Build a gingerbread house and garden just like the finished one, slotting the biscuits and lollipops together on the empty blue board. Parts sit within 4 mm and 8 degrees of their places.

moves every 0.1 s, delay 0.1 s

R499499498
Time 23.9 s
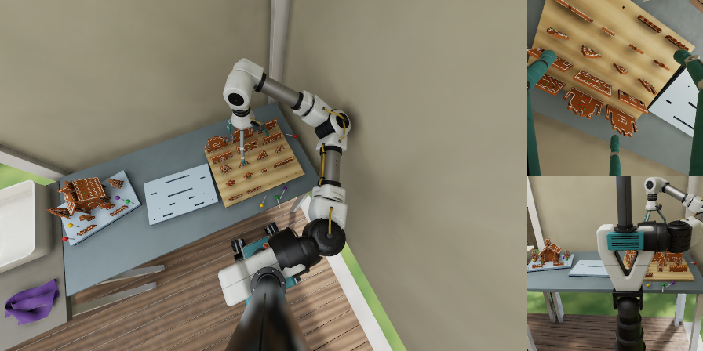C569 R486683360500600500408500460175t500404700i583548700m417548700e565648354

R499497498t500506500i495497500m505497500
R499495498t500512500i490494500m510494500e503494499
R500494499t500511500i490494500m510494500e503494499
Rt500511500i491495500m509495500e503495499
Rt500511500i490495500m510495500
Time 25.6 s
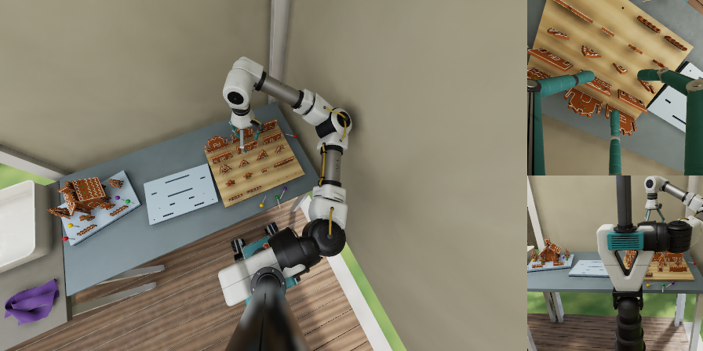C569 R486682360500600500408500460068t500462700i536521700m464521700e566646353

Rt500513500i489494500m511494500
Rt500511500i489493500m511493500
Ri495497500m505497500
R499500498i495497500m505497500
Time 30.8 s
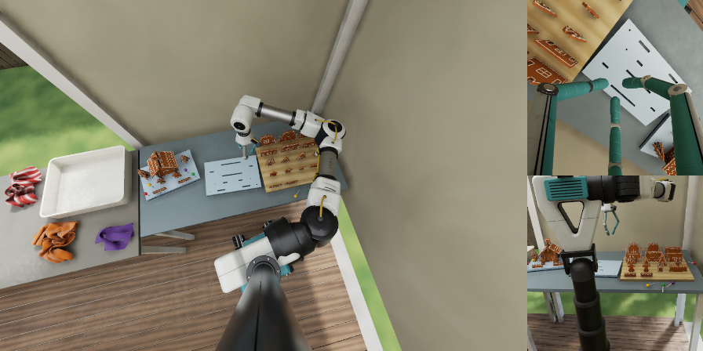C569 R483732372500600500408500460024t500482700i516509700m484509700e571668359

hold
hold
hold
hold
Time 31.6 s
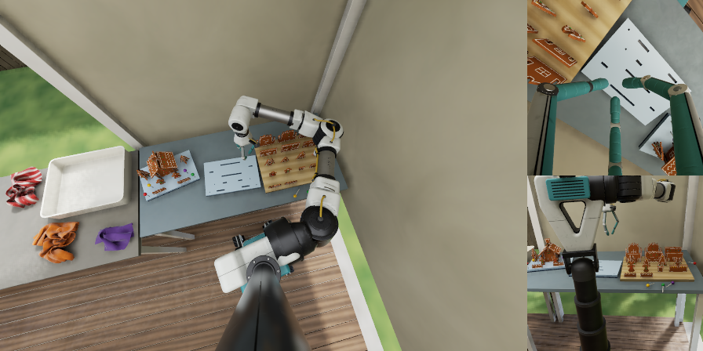C569 R480732371500600500408500460025t500481700i516510700m484510700e568668359

R516494498500489500500t500488500i510506500m490506500
R530506497500480500500
R544522498500472500500
R553532498500467500500
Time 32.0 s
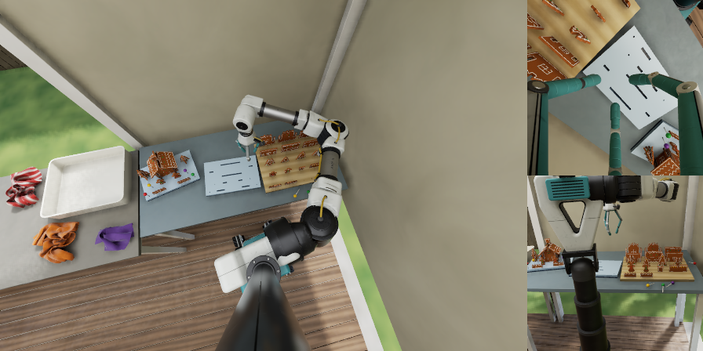C569 R487731371500600500415500447048t500470700i526515700m474515700e573667358

R556537498500464500500
R557539497500463500500
R557539496500463500500
R557539496501463500500
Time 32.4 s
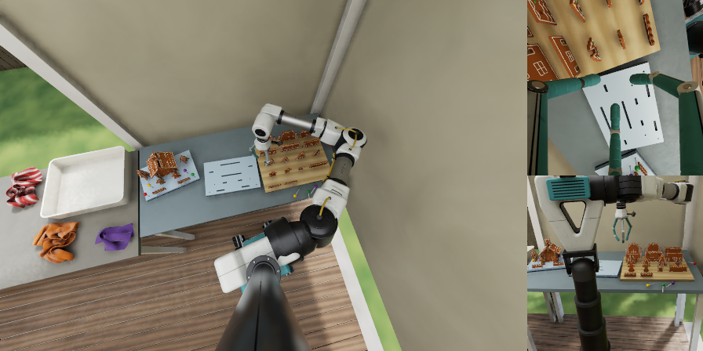C569 R505744371500600499443499418049t500469700i526515700m474515700e589670350

R556538497501463500500
R556539497500463499500
R556539498500463499500
R555539497500464500500
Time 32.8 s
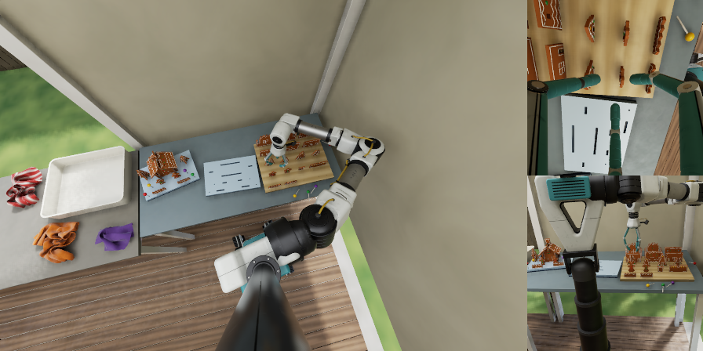C569 R524758370500600500483500401049t500469700i526515700m474515700e604670339

R548538497500469500500
R539537497501475500500
R524532498501484500500
R512525499500491500500
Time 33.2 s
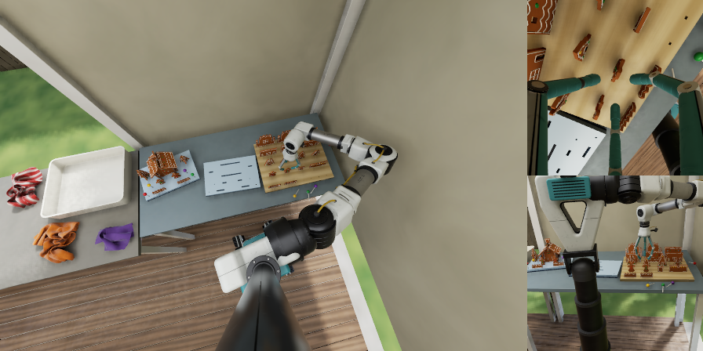C569 R540771370500600500518500402049t500469700i526515700m474516700e613669331

R503514499
hold
hold
hold
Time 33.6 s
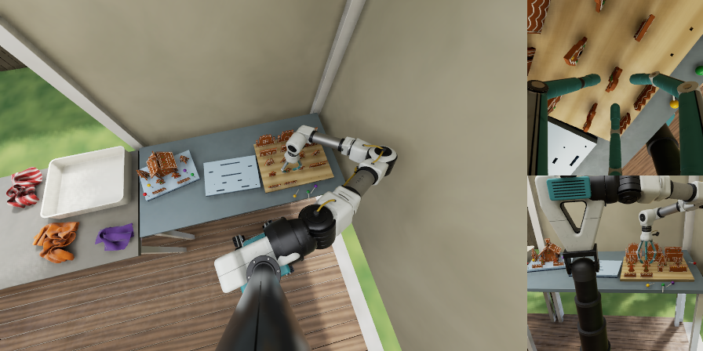C569 R542777370500600499523499403049t500469700i526516700m474516700e614670329

R500503497t500504500i497498500m503498500
R500508497501501500500t500506500i495497500m505497500
R500516497t500506500i495497500m505497500e498501502
R499520498t500506500i495497500m505497500e495504504
R499519499t500506500i495497500m505497500
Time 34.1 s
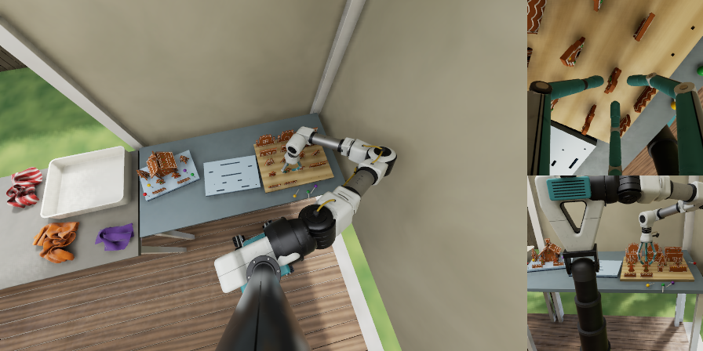C569 R542779369500600500522500403038t500475700i522513700m478513700e613671330

R499515499t500506500i495497500m505497500
R500509499t500506500i495497500m505497500
Rt500506500i495497500m505497500
Rt500506500i495497500m505497500
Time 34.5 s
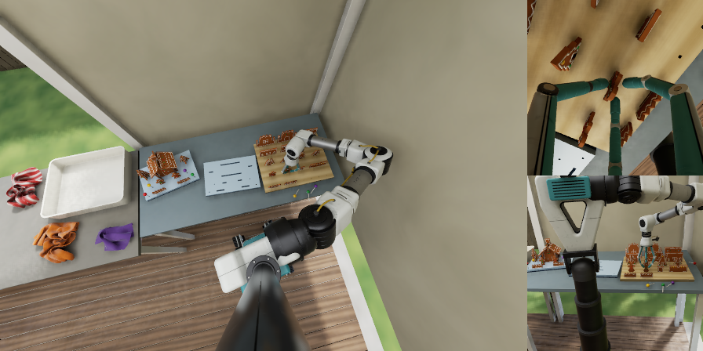C569 R542785369500600500522500402023t500483700i516509700m484509700e612672331

R499499499t500506500i495497500m505497500
Rt500506500i495497500m505497500
Rt500501499i499499499m506496499
Rt500503499i498498499m502498499
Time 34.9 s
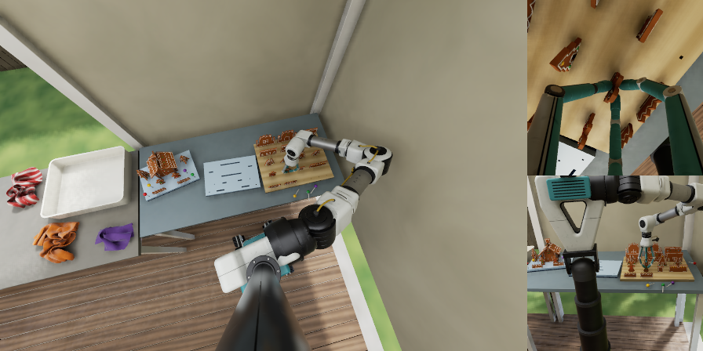C569 R542786370500600500522500402010t500490701i510507700m490507701e612673331

Rt500511496i489493495m510493495
Rt500519493i480487491m518488491
Rt500524490i475484487m524484487
Ri480484489m521484489
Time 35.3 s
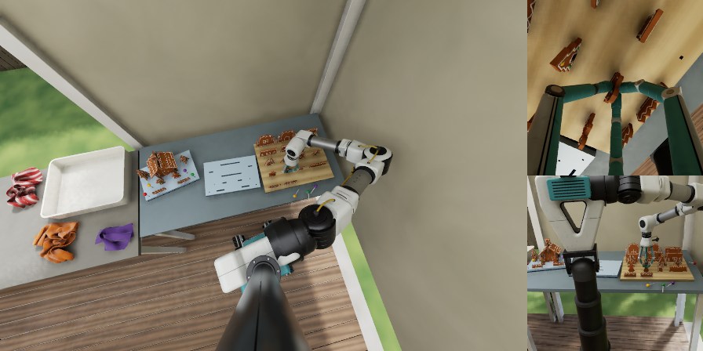C569 R542786370500600500522500402004t500491699i505506698m495506699e612673331

R499497499t500522491i481483490m520483489
R499493498i482483490m519483489
R499487498
R499480498
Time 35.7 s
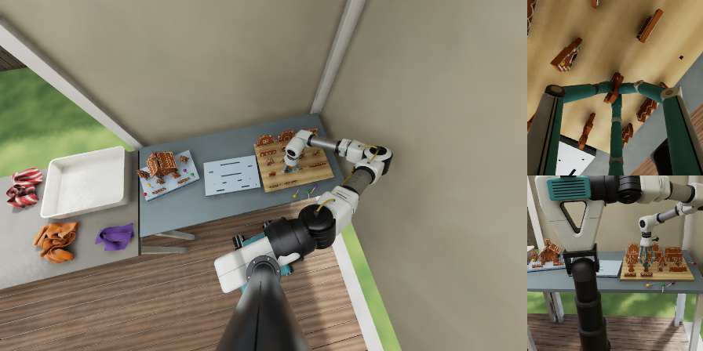C569 R542785370500600500522500402002t500491699i504505698m496505698e612673331

R499473499i483482490m518482489
R498462499
R494453498
R481451495
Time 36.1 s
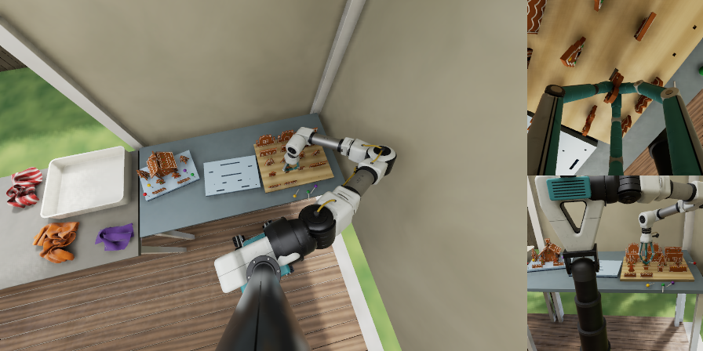C569 R541775370500600500522500402002t500491699i504505698m495505698e614669329

R465455492i484481490m517481490
R449470490500501499500
R439485489
R434497487e458516534
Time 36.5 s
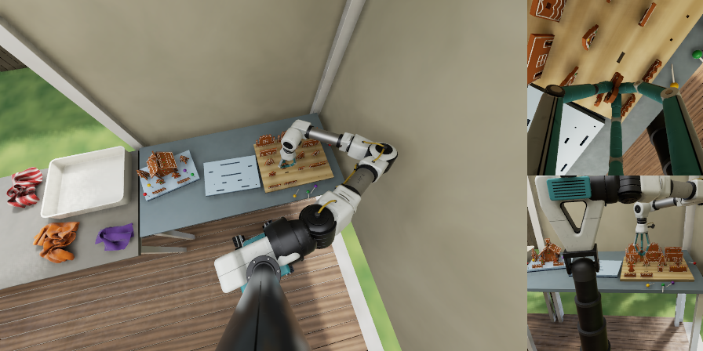C569 R532763368500600501522501402002t500491699i504505698m496505698e611668333

R433502486500501500500
R433503486i485481491m516481490
R433504487500501500500
R433504487500501500500
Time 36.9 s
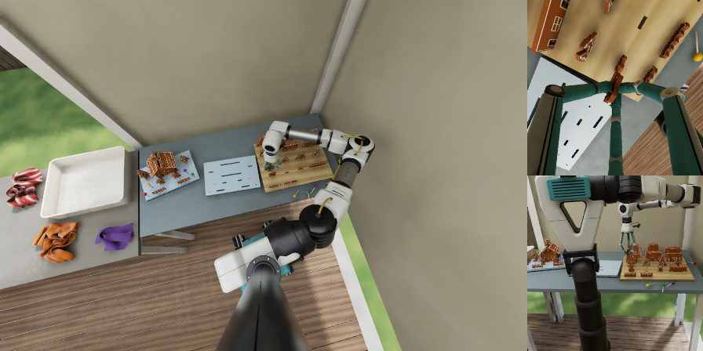C569 R510763364500600500521500402002t500490699i504504698m495504698e595674345

R433504486m515481490
R433504486500501501500
R433504486500502501500t500524490i487481491e441512516
R433504487
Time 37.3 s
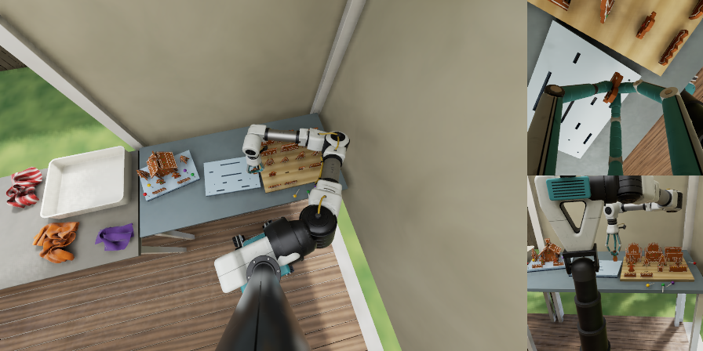C569 R488764360501600500520500402002t500490699i504504698m495504698e575681353

R434504487m514481491
R434504487501501500500
R434504486
R435507487i488481492m513480491
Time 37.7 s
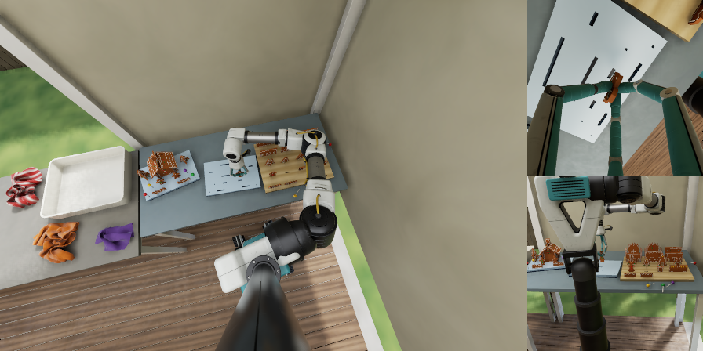C569 R466766356500600500518500402002t500490699i504504698m495504698e554685357

R438512487500501501500
R451523490
R467531492
R484531496i489480492m512481491
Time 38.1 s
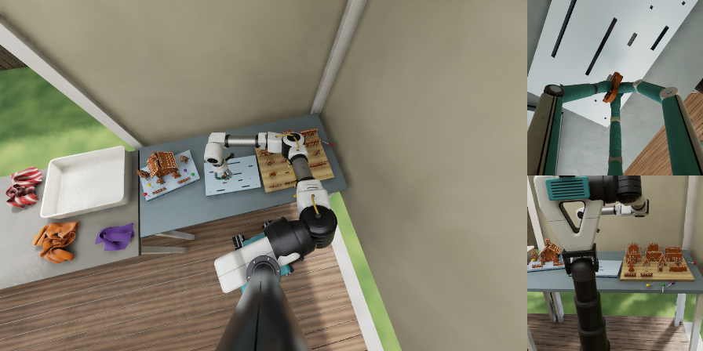C569 R446770353500600500517500401002t500490699i504504698m495504698e534688356

R494525497
R498514499
hold
hold
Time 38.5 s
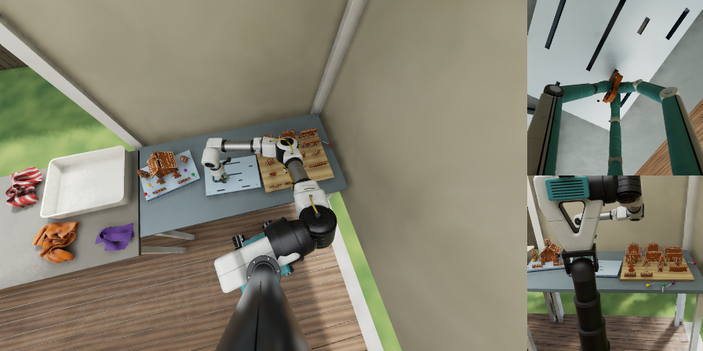C569 R442780352500600500517500401002t500490699i505503698m495503698e530693353

hold
R501500499501501500500
R501501499
R501502499
R500502499
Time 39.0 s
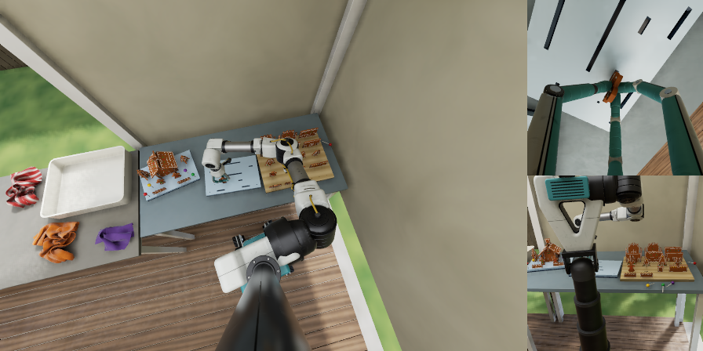C569 R442781352500600500516501401002t500490699i505503698m495503698e530693353

R500502499
R500502499
R500503498
R500504498
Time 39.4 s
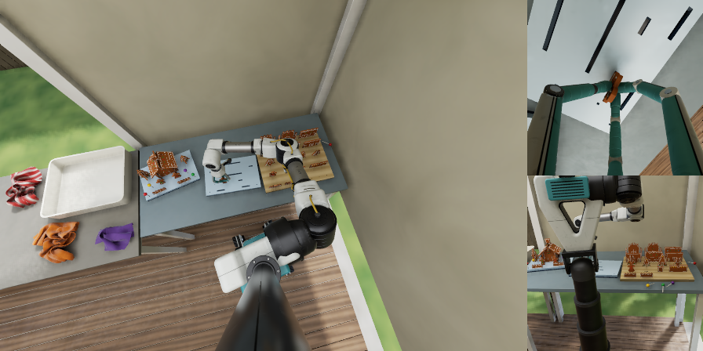C569 R442782352500600501516501401002t500490699i505503698m495503698e530694353

hold
hold
hold
R499498499
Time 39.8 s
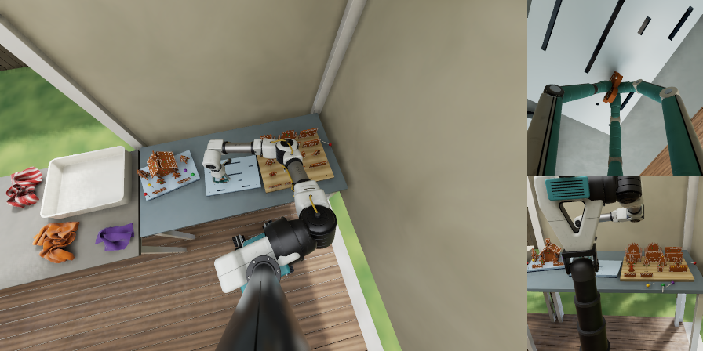C569 R442782352500600501516501401002t500489699i505503698m495503698e530694353

R499494499t500526489i490481492m511481492
R499494499
hold
hold
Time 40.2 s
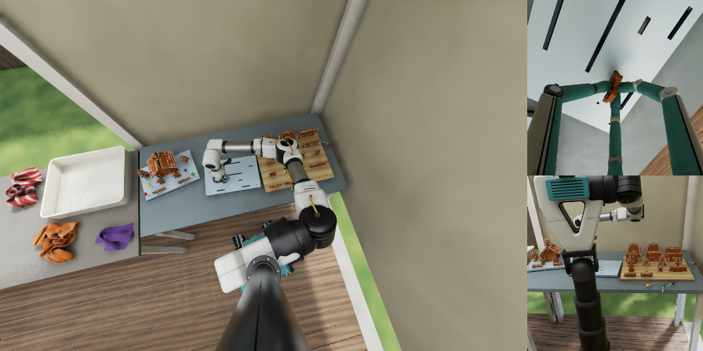C569 R442781352500600501516501401002t500490699i505503698m495503698e530693353

R500499498
R499500498
R499501498
R499502498
R500503499
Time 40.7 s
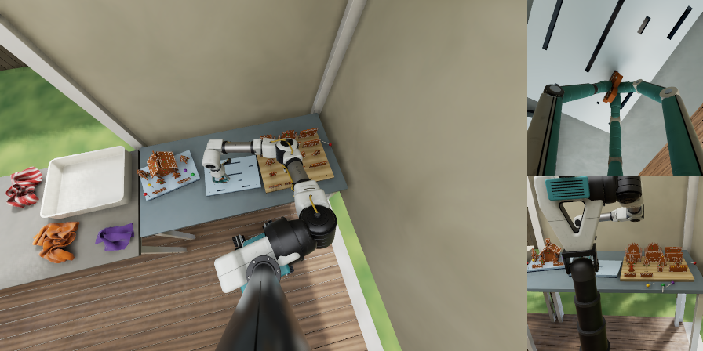C569 R442781352500600501516501401002t500490699i505503698m495503698e530694353

R500504499
R500504499
hold
hold
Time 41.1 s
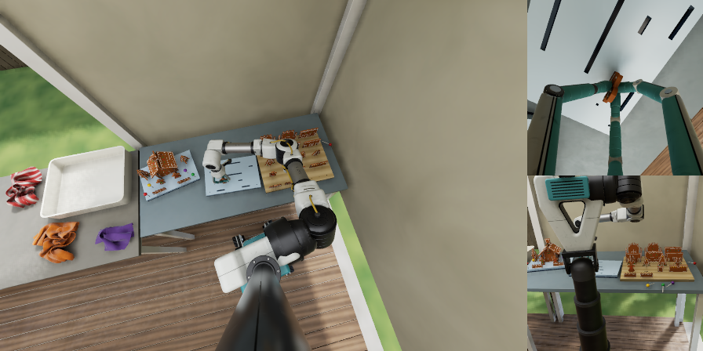C569 R442783352500600501516501401002t500490699i505503698m495503698e530694353

hold
R499502499
R499505499
R500507498
R500507498
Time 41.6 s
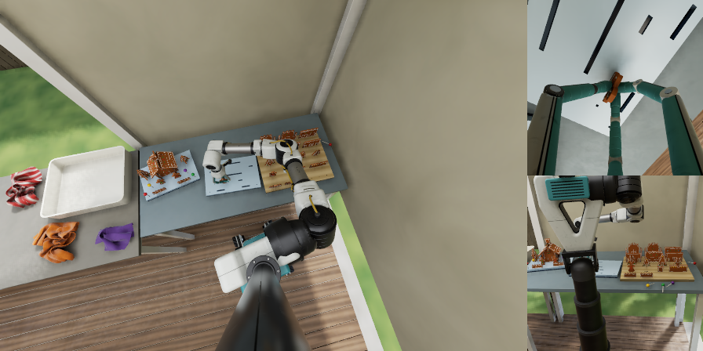C569 R442785352500600501516501401002t500490699i505503698m495503698e530695352

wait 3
Rt500514495i494491497m506491497
R500499499t500500501i500500501m500500501
Rt500499500i501500500m499500500
Rt500499499i501500499m499500499
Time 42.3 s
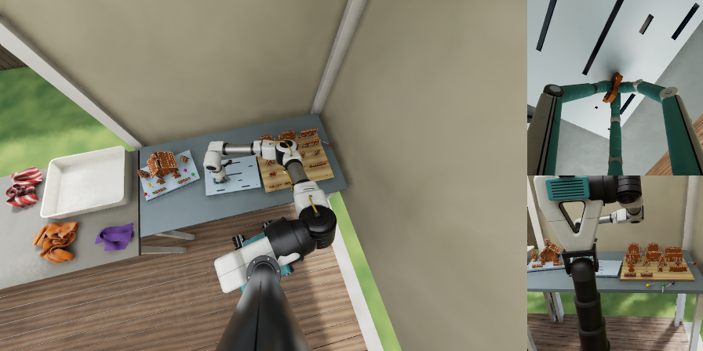C569 R442785352500600501516501401004t500489700i505504699m494504699e530695352

Rt500499499i502500499m498500499
R499498499t500498500i503501500m497501500
R499493498t500492500i511505501m490505501
R499486498t500486500i515508501m486507501
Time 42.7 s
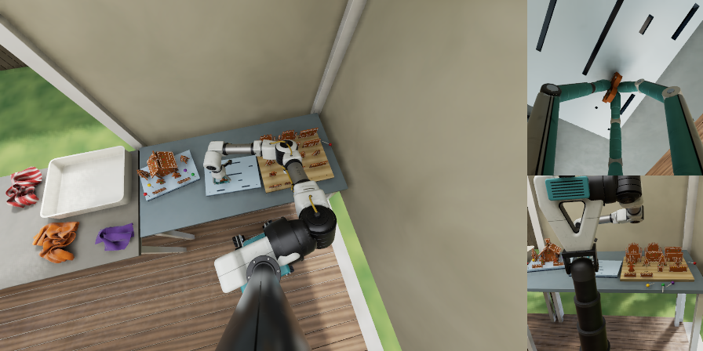C569 R442786352500600501516501401009t500486699i507505698m492505698e530695352

R499478498t500485500i516509501m485508501
R501472499t500492500m490506500
R506468500m495503500
R514468501
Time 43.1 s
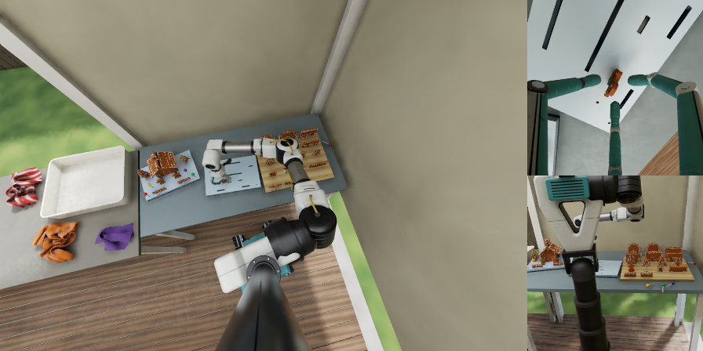C569 R442780352500600501516501401046t500469700i525515700m476514700e530693354

R530476503500499499500
R547485507
R559493509500498499500
R565497510
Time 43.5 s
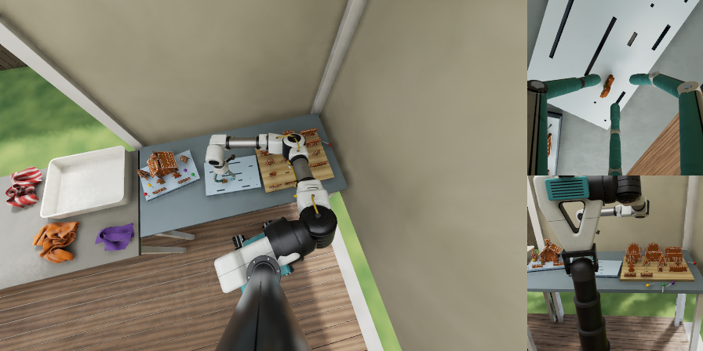C569 R451771353500600501517501401048t500469700i526515700m474515699e539689356

R566498509499498500500
R566498509499498500500
R565498509
R565498509500498499500
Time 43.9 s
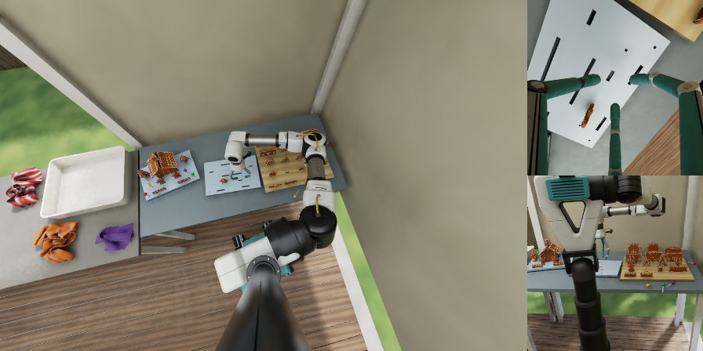C569 R472771357500600501519501402048t500469700i526515700m474515699e561686356

R565499509e561484485
R565499509500498499500
R566498509
R564499509
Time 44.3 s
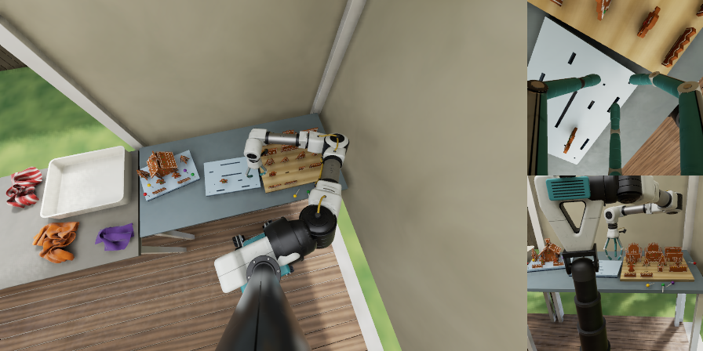C569 R494770360500600501521501402048t500469700i526515700m474515699e581681351

R557504508500499499500
R546510506500498500500
R529514504
R515516502
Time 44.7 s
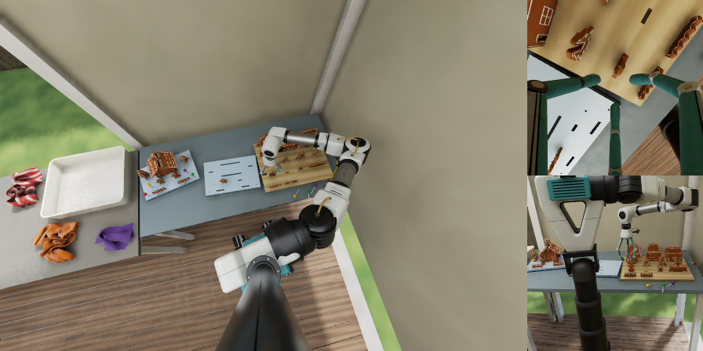C569 R514772363500600501522500403048t500469700i526515700m474515699e597677343

R504511500
hold
R499501498
hold
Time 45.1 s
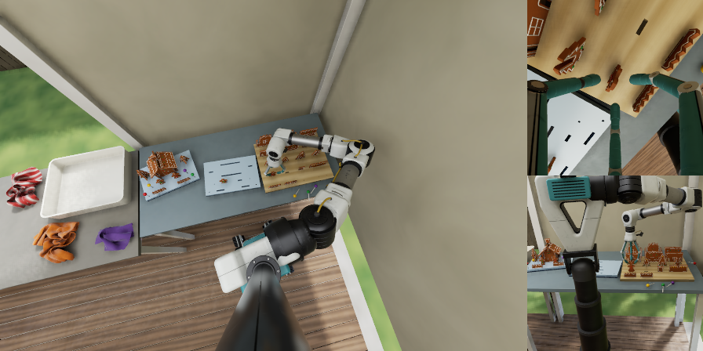C569 R518776364500600500523500403048t500469700i526515700m474515699e599677341

hold
R500503498t500505500i496497500m504498500
R500508498
R500516498t500505500i496497500m504498500
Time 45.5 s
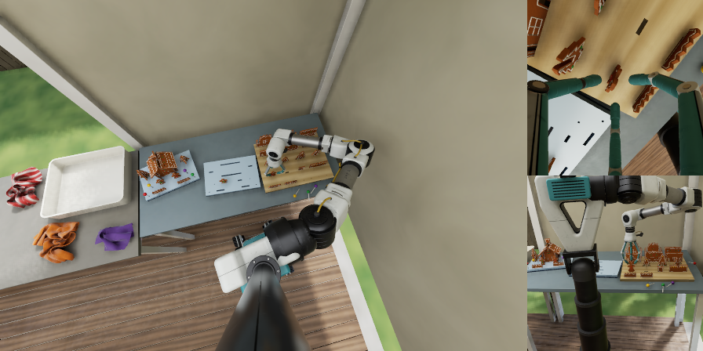C569 R518777364500600500523500403042t500473700i524514700m476514699e599677341

R500520498500501500500t500505500i495497500m504497500
R500520498t500505500m504497500
R500516498t500505500i495498500m504498500
R499509499t500505500i495498500m504498500
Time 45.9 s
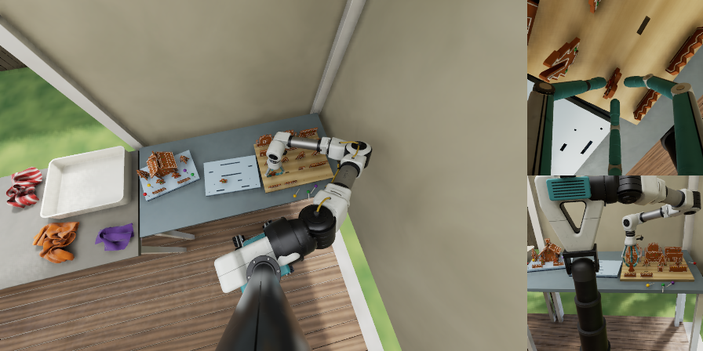C569 R518784363500600500522500402029t500479699i518510700m481510699e599680341

R499503500t500505500i496497500m504498500
R499500500t500505500i496497500m504498500
Rt500505500i496497500m504498500
Rt500505500i495498500m504498500
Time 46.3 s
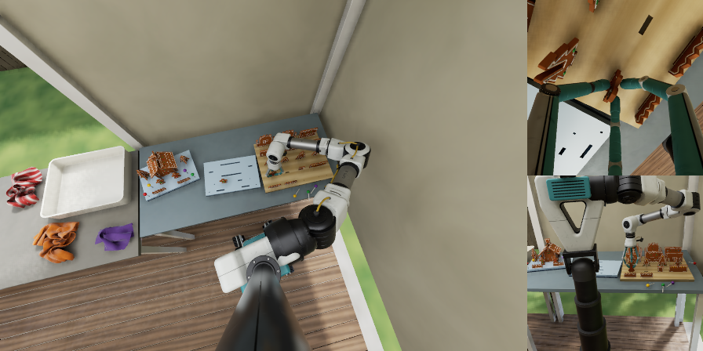C569 R518785364500600500522500402017t500486699i513507700m486508699e598681341

Rt500505500i495498500m504498500
Rt500501500i495497500m504497500
Rt500499500i500499500m504497500
Rm504497500
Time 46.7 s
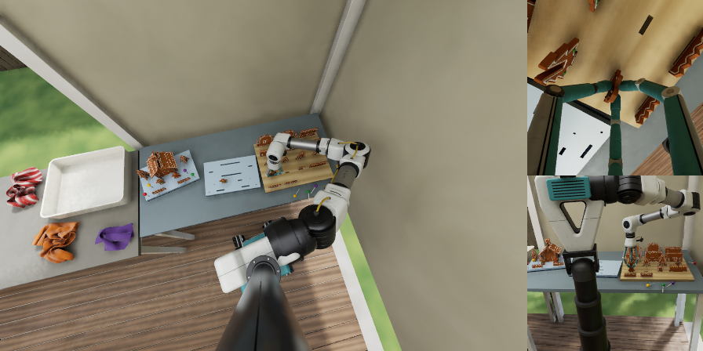C569 R518785364500600500522500402009t500488700i508505700m491506700e598681341

Rm505497499
Rm505496499
R499498499m505496499
R499493499t500509497i490494496m508494496
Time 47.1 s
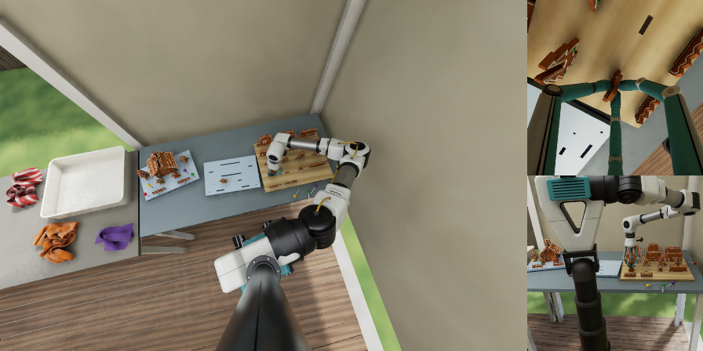C569 R518785364500600500522500402008t500487700i509505700m495504700e598681341

R499487499t500517493i481489491m516489491
R497479498t500523490i475485487m524485486e504489501
R493474497t500521491i478486488
R477475495t500520492m523484487
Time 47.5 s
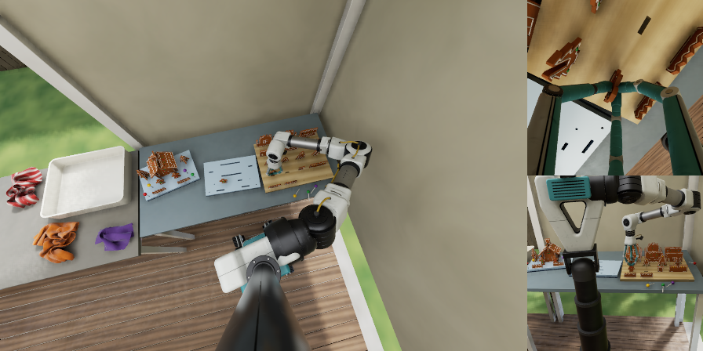C569 R518781364500600500522500402002t500490698i505504698m497504698e598680341

R459479493500501499500t500519493i478486489m521484488
R442486490499502499500
R434490489
R431493488500502500500
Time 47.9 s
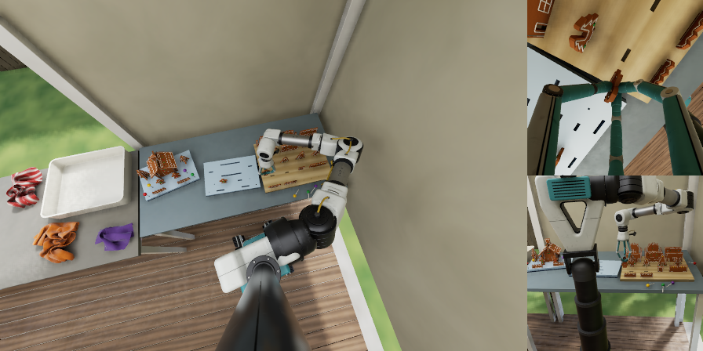C569 R504775362501600500521500402002t500490699i505504698m497504698e590680346

R430494487501502500500
R430494487501503500500e440511517
R431496488e439509514
R440503490500502501500e446509509
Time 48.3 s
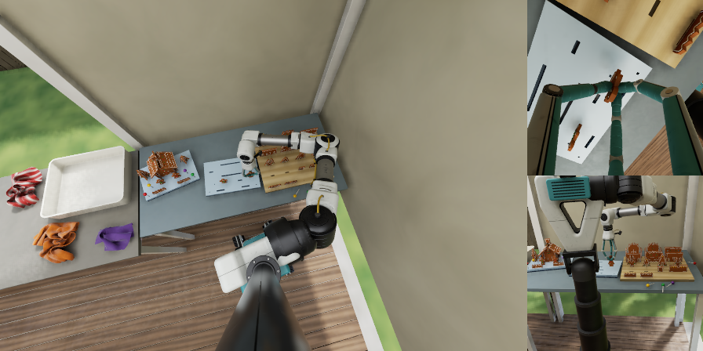C569 R478773358501600500518500402002t500490699i505504698m497504698e565686355

R452513491
R471519494
R487519496
R497513498
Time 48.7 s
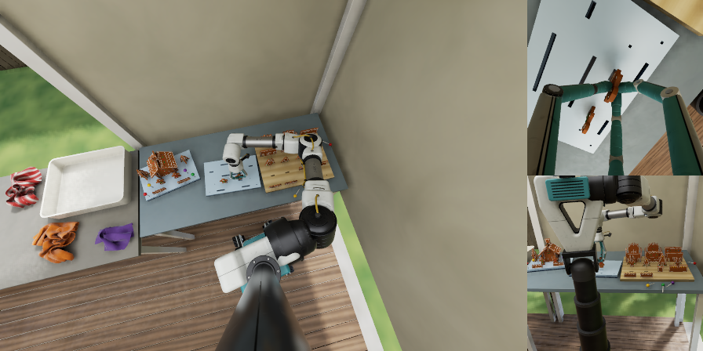C569 R467777356500600500517500401002t500490699i505504698m497504698e555689356

hold
hold
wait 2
R499499499500502500500
R499500499500504499500
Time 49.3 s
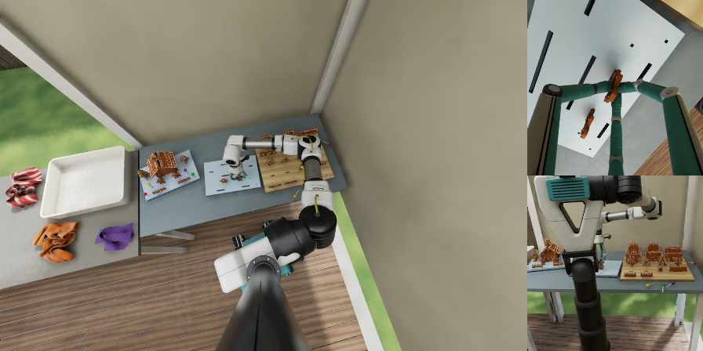C569 R466780356500600500517500401002t500490699i505504698m497504698e554690355

R499501499500505499500
R500501499501504499500
R500501500
R500501499500501500500
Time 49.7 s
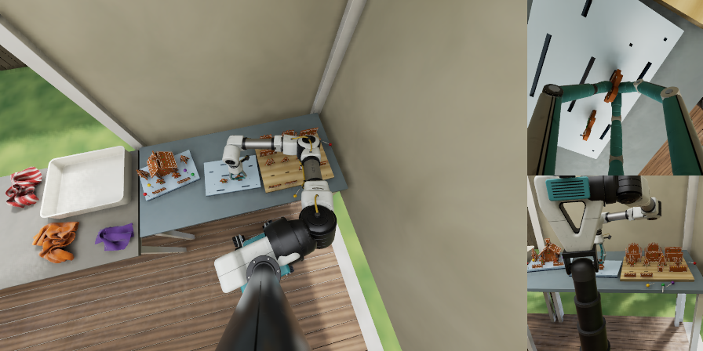C569 R466780356501600500512500401002t500490699i505504698m497504698e553691355

R500501499m521483488
R499502499
R499503499
R499504498
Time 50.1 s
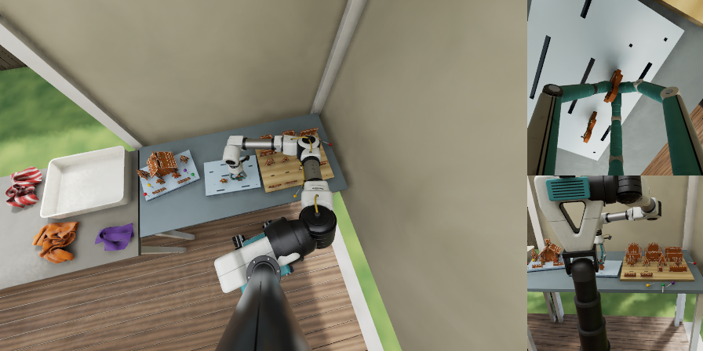C569 R466781356501600500512500401002t500490699i505504698m497504698e553691355

R500503498
hold
hold
R500498499
